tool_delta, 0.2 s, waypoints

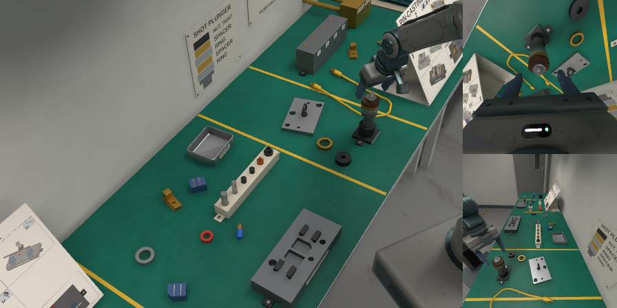R 317 941 1133, -13 93 34, -94 -1 -35, 72. Base. Camera 1117, -6 72 70, 100 8 0

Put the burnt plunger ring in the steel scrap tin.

R512498529500500500500 B500500500
